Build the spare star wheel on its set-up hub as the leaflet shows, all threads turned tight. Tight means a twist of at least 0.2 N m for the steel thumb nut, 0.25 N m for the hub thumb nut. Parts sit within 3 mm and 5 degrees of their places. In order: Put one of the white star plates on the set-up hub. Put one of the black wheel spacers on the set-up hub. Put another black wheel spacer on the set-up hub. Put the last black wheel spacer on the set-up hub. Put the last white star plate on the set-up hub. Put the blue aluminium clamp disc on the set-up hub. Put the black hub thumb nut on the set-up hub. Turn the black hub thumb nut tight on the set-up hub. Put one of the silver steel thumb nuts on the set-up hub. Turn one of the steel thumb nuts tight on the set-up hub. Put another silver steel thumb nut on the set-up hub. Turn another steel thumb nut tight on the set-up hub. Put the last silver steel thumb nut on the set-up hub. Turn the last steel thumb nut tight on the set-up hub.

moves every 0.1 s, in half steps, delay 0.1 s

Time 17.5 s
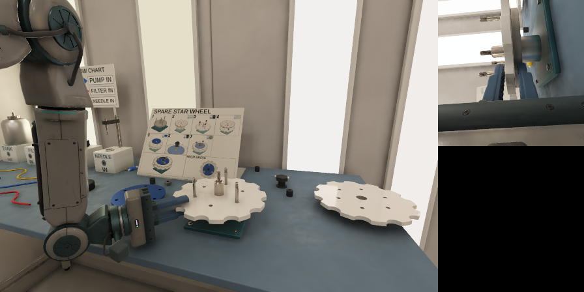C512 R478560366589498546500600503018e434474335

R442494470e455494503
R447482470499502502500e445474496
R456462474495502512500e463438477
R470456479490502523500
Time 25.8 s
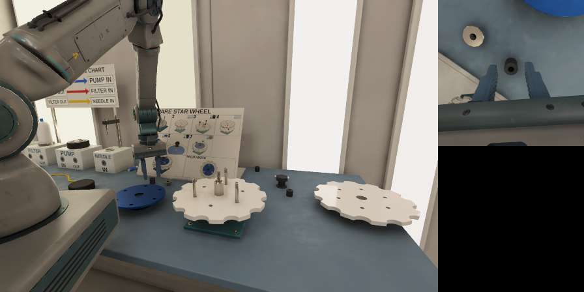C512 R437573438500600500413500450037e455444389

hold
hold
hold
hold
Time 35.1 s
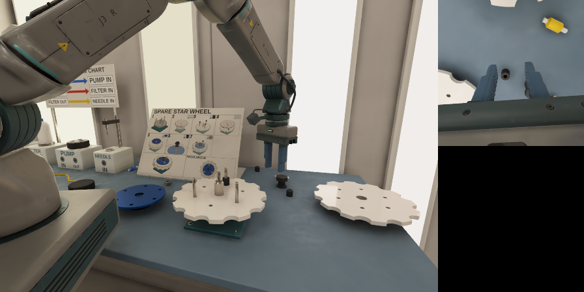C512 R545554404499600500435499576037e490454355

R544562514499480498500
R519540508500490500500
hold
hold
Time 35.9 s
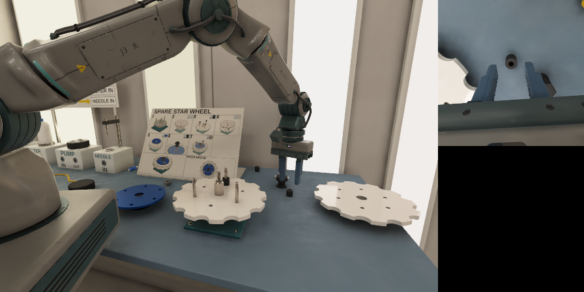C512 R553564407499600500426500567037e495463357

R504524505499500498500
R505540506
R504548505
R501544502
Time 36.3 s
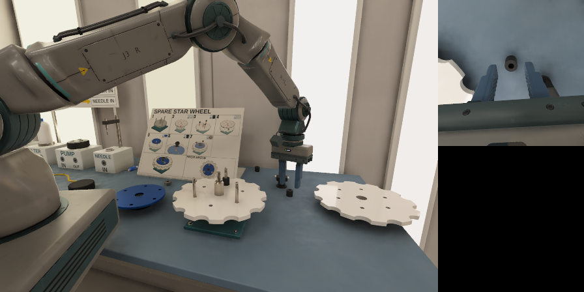C512 R554569408500600499426500567037e496468359

R500524500
hold
R499498498
R499500498
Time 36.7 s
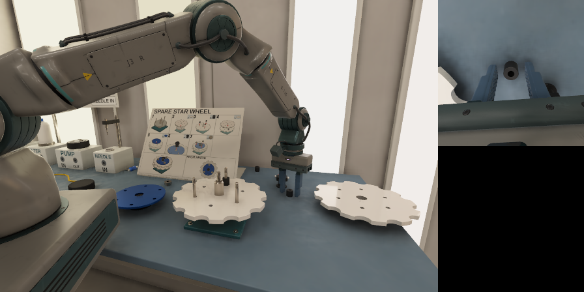C512 R554574408500600499426500567037e497470360

hold
hold
R500500500502500499463
hold
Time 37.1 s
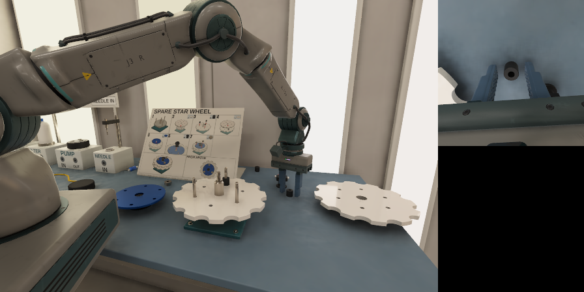C512 R554574408500600500426500567029e497469359

R500498500500500500500
hold
R497492500
R493468495
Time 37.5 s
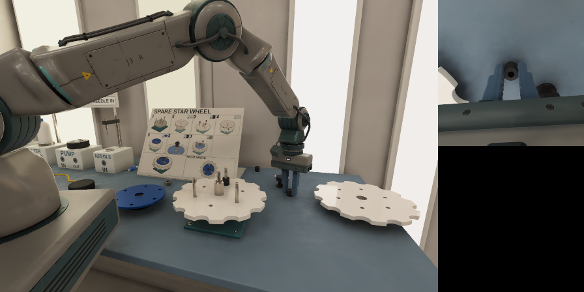C512 R554574408500600500426500567019e497469359

R483444488e485454478
R461434470e474428464
R440438453500502500500e463410456
R428440444
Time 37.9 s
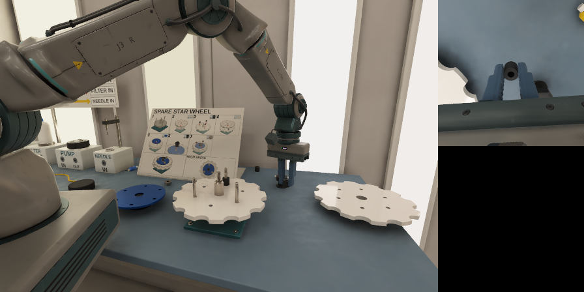C512 R547561402501600500426501567019e492455353

R423444444500502503500
R423446441500502503500
R424446443
R423446441500502500500
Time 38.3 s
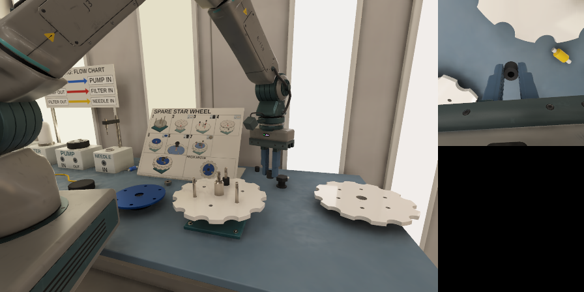C512 R533551391501600500427501568019e483441346

R425450440501504502500
R428458432500504503500
R432466424500504503500
R438478414500506500500
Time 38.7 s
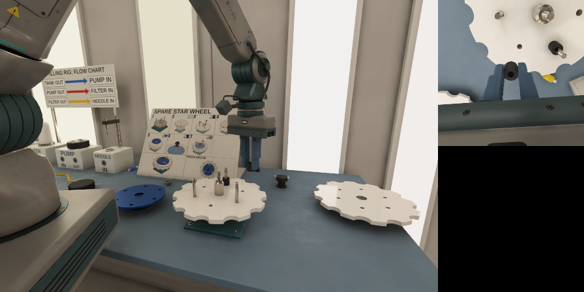C512 R517542377501600500428500570019e468426337

R448488421500506500500
R471496454
R492498486
hold
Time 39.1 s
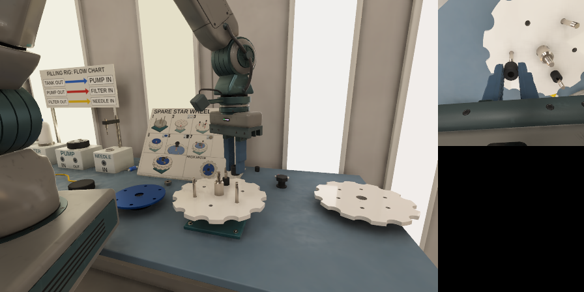C512 R508540365501600500431500572019e456419331

hold
hold
hold
hold
R502500499
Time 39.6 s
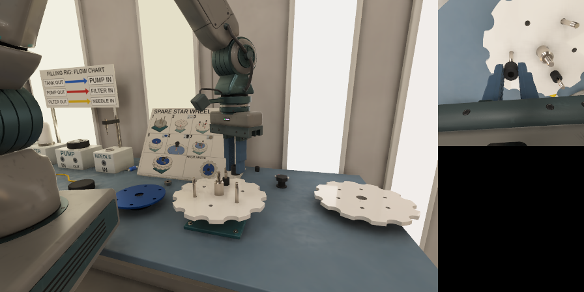C512 R508539365500600500431500572019e456419331

R503502500
R503502500
hold
hold
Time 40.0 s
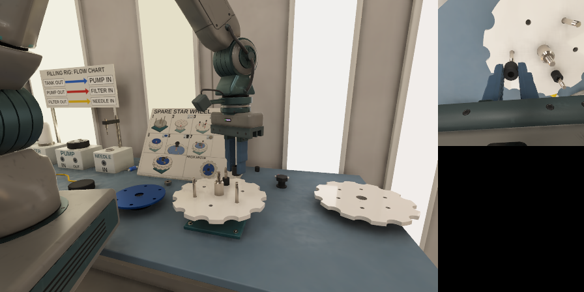C512 R509540365500600500431500572019e457419331

hold
R500502500
R498508501
R498510501
R498512501
R500510500e512506496
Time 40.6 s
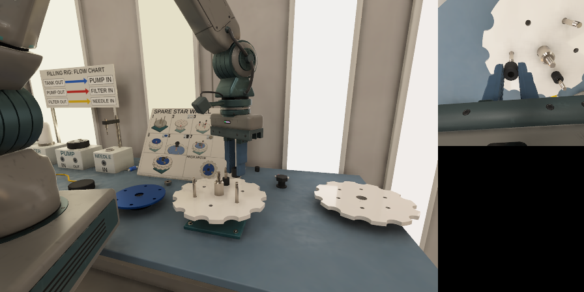C512 R509541365501600500431500572019e457420331

R501512502
R501512502
R502512503
R501510502
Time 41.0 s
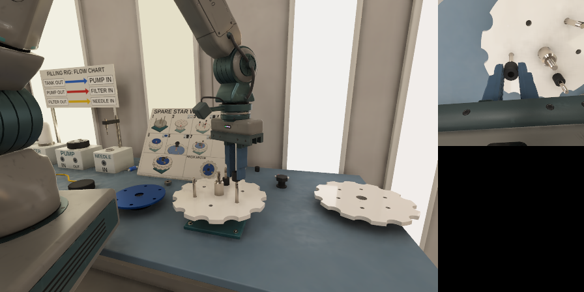C512 R509544365500600500431500572019e460421331

R501510502
R500510500
R500512500
R500512500
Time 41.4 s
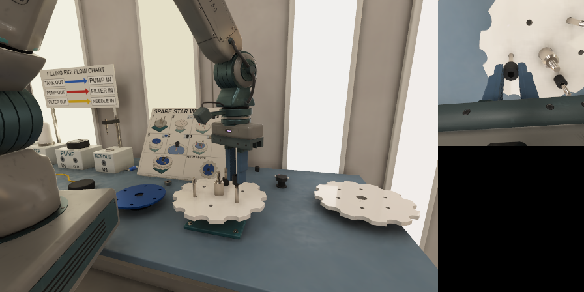C512 R509546365501600500431500572019e462422332

R500512500
R500510500
R500510500
R500512500
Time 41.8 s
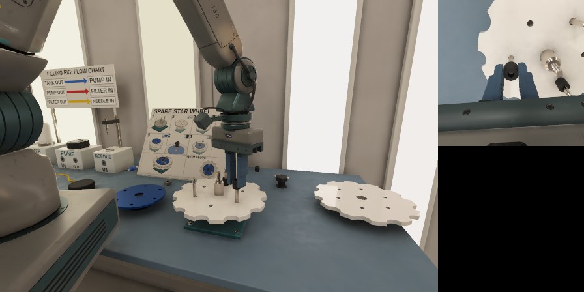C512 R509549365501600500431500572019e463423332

R500512500
R500512500
R500510500
R500510500
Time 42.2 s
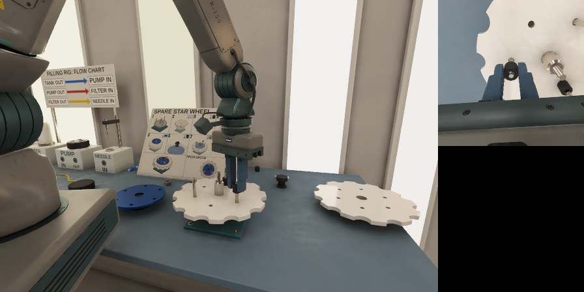C512 R509551365501600500431500572019e465424333

R500512500
R499512498
R498512501
R498512501
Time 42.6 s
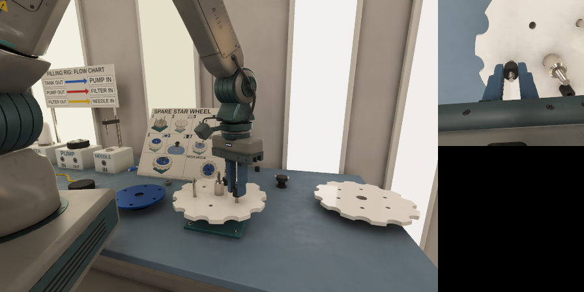C512 R509553365501600500431500572019e467425333

R500512500
R500510500
R500510500
R500512500
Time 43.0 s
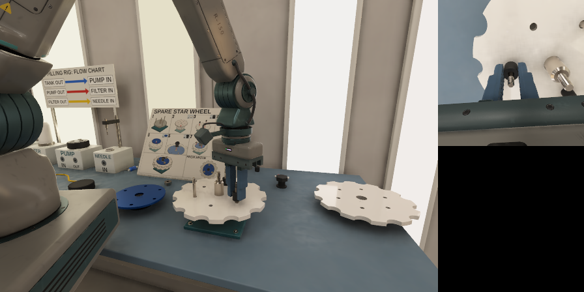C512 R509556366500600500431500572019e468426334

R500512500
R499508498
R500500500
hold
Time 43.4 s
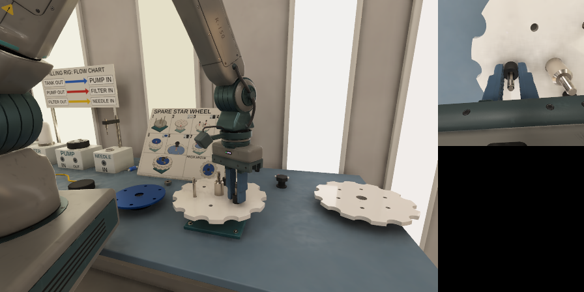C512 R509557366501600500431500572019e469427335

hold
hold
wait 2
R499500498500500500511
hold
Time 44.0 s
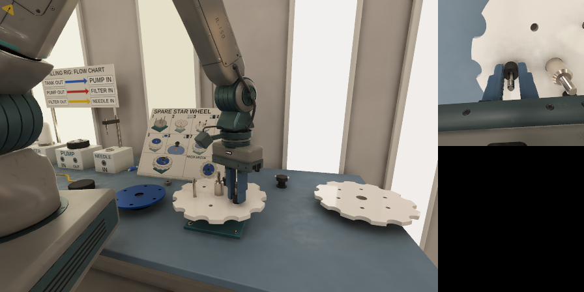C512 R509557365501600500431500572029e469427335

hold
hold
R500490500
R501450502
R504412505
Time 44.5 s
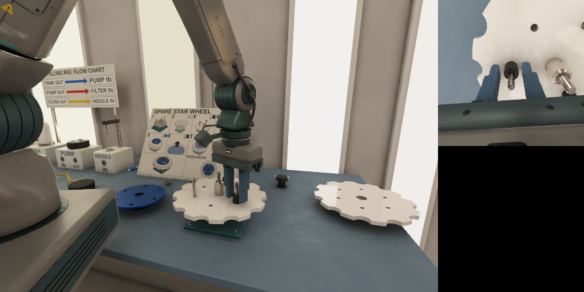C512 R509553365500600500431500572030e466425334

R506404518503494500500
R515426539504486499507
R530470571507478499500
R540506596509470498500
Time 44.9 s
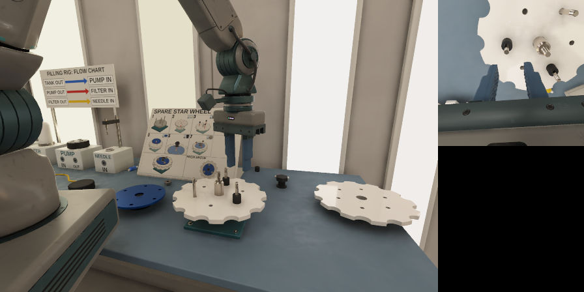C512 R512538373501600503424499565037e460421333

R543524606512466499500
R541526607513466497500e569548522
R540524606512466496500e567552524
R542524605512466496500
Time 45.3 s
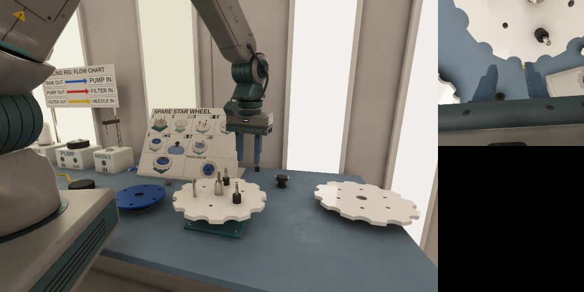C512 R520542393500599511412495547037e471428337

R541524607512464496500
R540524606512464496500
R540522606512466496500
R542524605513466497500
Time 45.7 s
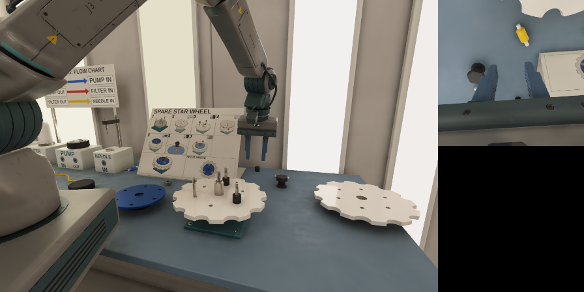C512 R530548418499598519402495520037e486444346

R542524605513466497500
R539524604512466496500
R534522608512466496500
R527522609512466496500
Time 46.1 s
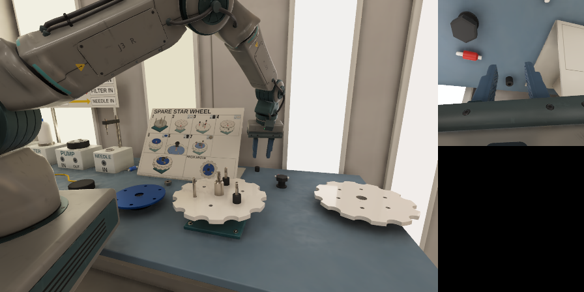C512 R538552440494596527400496494037e495463358

R513522610512466496500
R499526605512470496500
R491542586510476497500
R492554557506484498500
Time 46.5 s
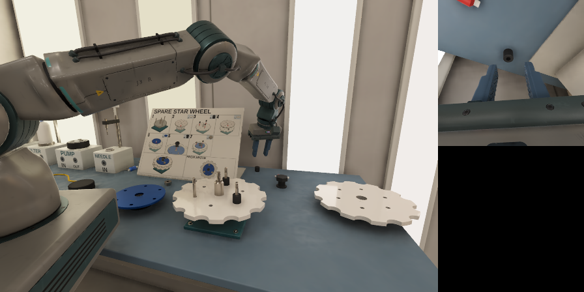C512 R538558461489594533404499472037e495482373

R495538527
R497512510
hold
hold
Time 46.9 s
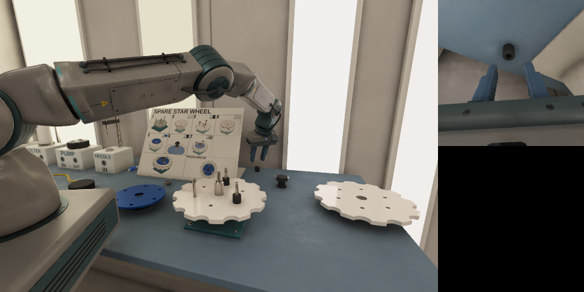C512 R538563465489594533405499469037e494487377

R500504500
R502518503
R502536506
R502550506
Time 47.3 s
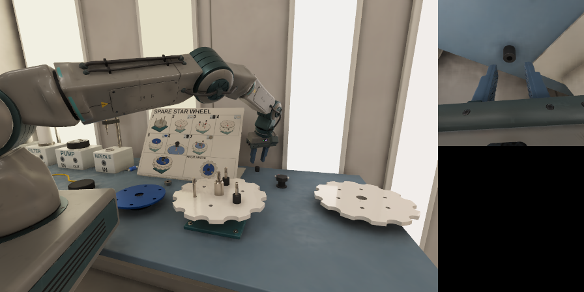C512 R538567466489594533405499470037e494490378

R500548503
R500528500
R500510500
hold
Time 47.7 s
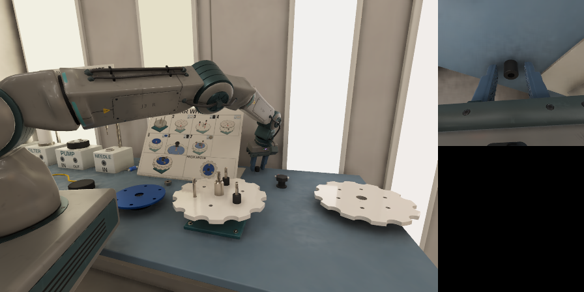C512 R538574466489594533405499470037e494494379

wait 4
R499498498
hold
R500498500
hold
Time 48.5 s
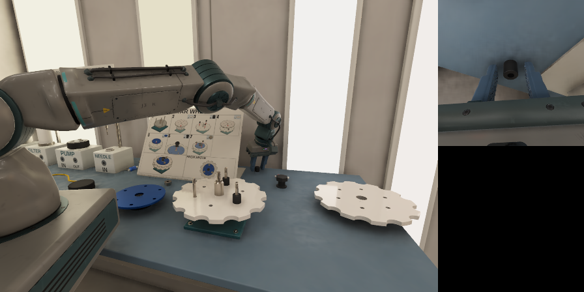C512 R538573466489594533405499470037e494494379

hold
R500500500500500500463
hold
hold
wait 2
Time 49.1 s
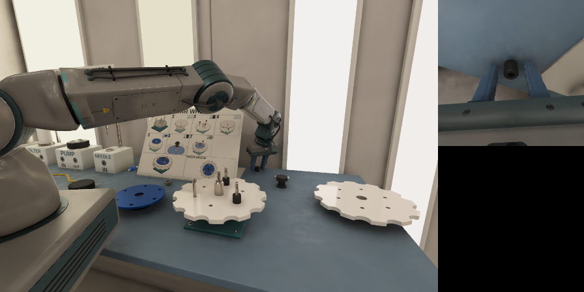C512 R538573466489594533405499470037e494494379

hold
hold
hold
R499494498
R499470496
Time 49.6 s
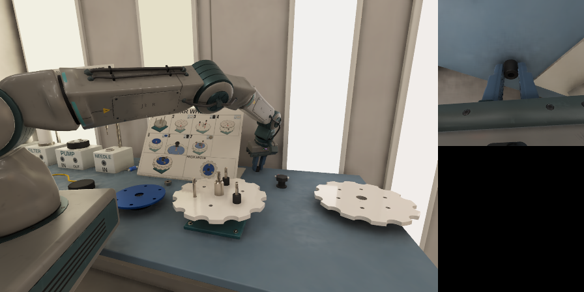C512 R538573466489594533405499470019e494494379

R500444487e506458475
R502422463e513432452
R503414439500502500500e515412432
R503412426
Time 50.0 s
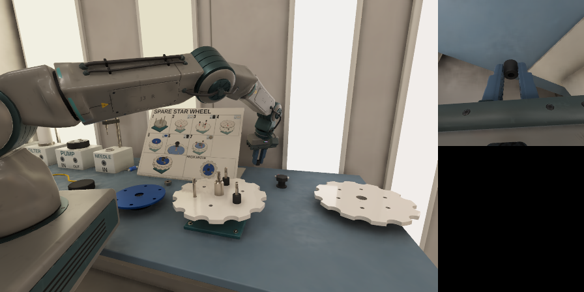C512 R538564463489594533405500470019e496486374

R498418420500504500500
R487426416
R477434409500502503500
R461450406500502503500
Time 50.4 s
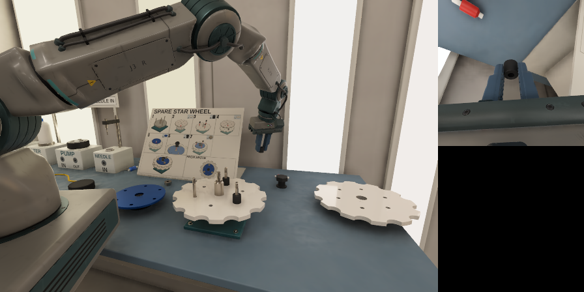C512 R537545444491594534404501472019e495461352

R448466408
R437482410e467430416
R429492410500502500500e464436422
R426496413
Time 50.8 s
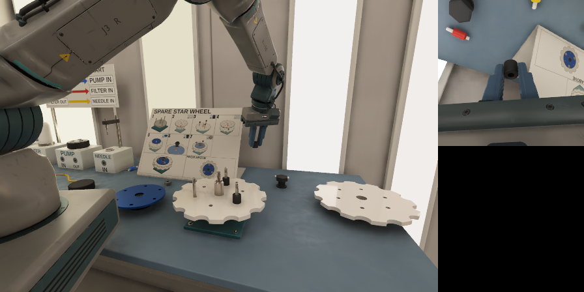C512 R526539424491594534404500473019e488445335

R425498414
R425498414
R426498413500500503500
R426498413
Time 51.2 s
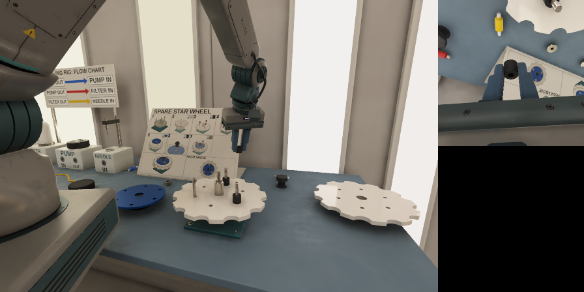C512 R512539408492594534403501474019e480436324

R426500413500502500500
R425500414500502500500
R425498414
R426498413
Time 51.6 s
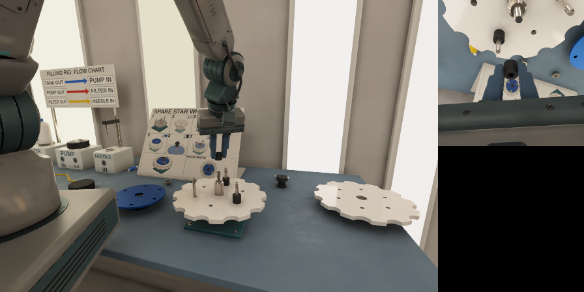C512 R495539387492594534403501476019e463425310

R431498419
R455500449
R484500482
hold
